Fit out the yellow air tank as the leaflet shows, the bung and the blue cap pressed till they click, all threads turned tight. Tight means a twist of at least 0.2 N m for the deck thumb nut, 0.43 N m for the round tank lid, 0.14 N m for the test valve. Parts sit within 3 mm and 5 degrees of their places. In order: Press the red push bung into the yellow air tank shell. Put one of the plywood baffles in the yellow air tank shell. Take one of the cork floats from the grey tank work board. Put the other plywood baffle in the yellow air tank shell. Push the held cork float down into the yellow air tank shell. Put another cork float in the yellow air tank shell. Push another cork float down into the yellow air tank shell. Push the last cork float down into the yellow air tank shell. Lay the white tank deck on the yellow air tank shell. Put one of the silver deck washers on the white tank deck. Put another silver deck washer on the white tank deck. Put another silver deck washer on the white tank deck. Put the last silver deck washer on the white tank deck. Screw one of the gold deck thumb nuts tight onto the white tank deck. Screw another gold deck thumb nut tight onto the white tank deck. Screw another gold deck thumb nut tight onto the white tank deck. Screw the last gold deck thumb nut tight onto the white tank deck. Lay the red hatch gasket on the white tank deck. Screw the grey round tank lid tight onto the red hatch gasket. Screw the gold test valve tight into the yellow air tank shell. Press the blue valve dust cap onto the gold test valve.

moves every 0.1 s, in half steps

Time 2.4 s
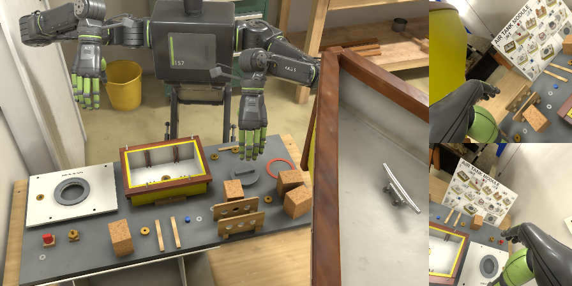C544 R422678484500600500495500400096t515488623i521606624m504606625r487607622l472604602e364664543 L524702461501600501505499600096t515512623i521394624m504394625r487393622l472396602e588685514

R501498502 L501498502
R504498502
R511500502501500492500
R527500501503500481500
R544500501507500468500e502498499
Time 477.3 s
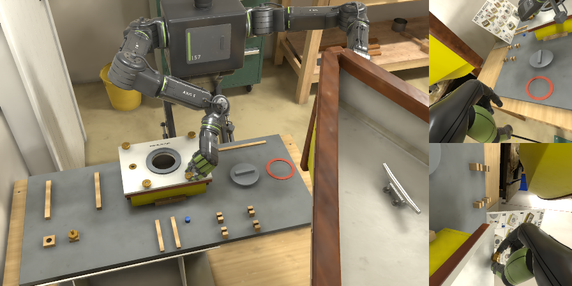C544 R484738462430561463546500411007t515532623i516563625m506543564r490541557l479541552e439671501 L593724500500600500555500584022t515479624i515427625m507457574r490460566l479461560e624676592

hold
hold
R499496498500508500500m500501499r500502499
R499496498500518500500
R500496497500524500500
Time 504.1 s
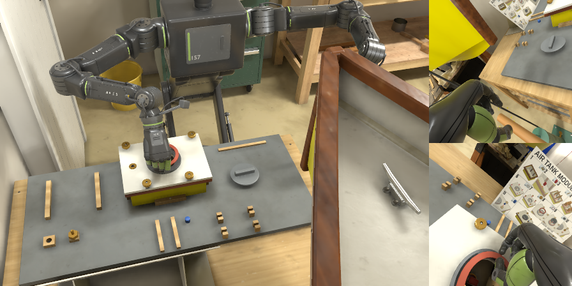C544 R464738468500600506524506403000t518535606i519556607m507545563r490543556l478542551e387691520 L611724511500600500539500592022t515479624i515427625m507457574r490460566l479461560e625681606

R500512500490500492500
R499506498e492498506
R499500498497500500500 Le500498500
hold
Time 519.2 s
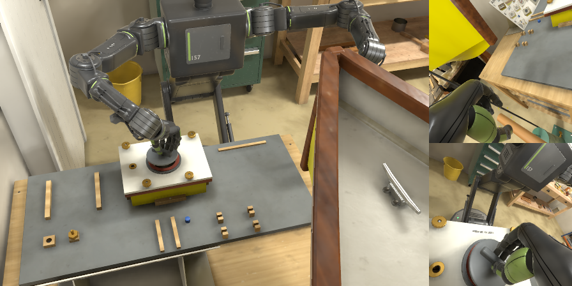C544 R462728478500600500532500595008t515533624i520557625m504555625r488554622l472553609e407676507 L611724511500600500539500592022t515479624i515427625m507457574r490460566l479461560e625680607

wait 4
R500498503
hold
hold
hold
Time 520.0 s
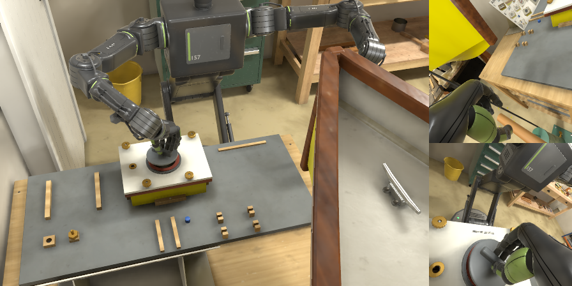C544 R462728478500600500532500595008t515533624i520557625m504555625r488554622l472553609e407676507 L611724511500600500539500592022t515479624i515427625m507457574r490460566l479461560e625680607

R502504503505500504500
R505508504512500506500
R504512502512500506500
R501510502508500504500
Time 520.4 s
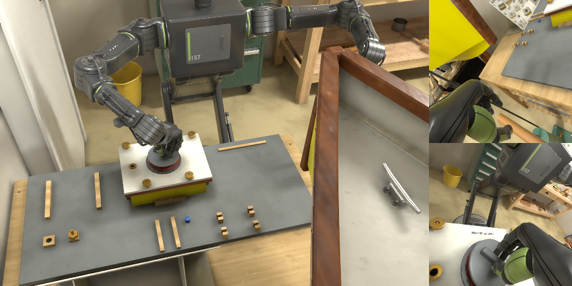C544 R463730479496600507532495595008t515533624i520557625m504555625r488554622l472553609e411677505 L611724511500600500539500592022t515479624i515427625m507457574r490460566l479461560e625680607

R498508501
R497506502
R497506502
R497504502
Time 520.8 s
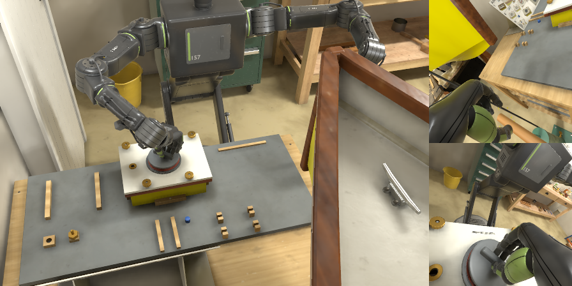C544 R463732479496600507532494595008t515533624i520556625m504555625r488554622l472553609e412679505 L611724511500600500539500592022t515479624i515427625m507457574r490460566l479461560e625680607

R498504501e503494500
R498504501
R500504503
hold
hold
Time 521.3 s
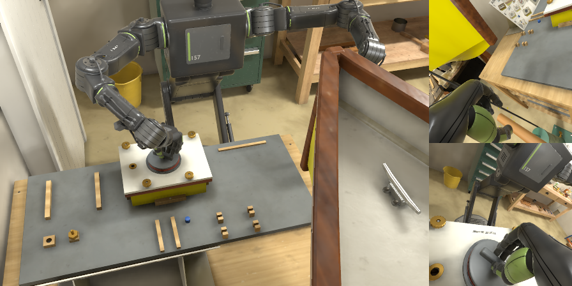C544 R462732479496600507532494595008t515532624i520556625m504555625r488553621l472553609e412678505 L611724511500600500539500592022t515479624i515427625m507457574r490460566l479461560e625680607

R500494503
R498484501
R497476500
R494468499
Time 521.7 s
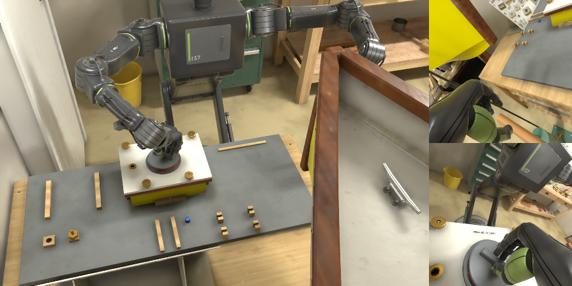C544 R462731478495600508532494595008t515532624i520556625m504555625r488554622l472553609e412678505 L611724510500600500539500592022t515479624i515427625m507457574r490460566l479461560e625680607

R494470502
hold
hold
hold
